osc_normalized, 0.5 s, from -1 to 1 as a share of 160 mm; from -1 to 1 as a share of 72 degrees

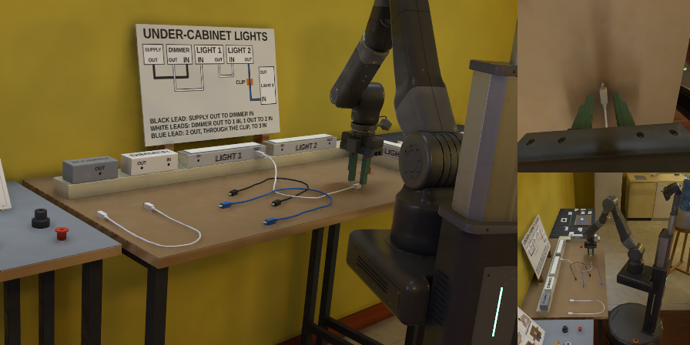R 501 -27 29, 0 0 -100, -88 -48 0, 29. Base. Camera -1132 701 487, 93 -26 -25, -24 -97 8

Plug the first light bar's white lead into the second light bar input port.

[0.000, -0.001, -0.073, 0.000, 0.001, -0.005, 0.48, 0.000, 0.000, 0.000]
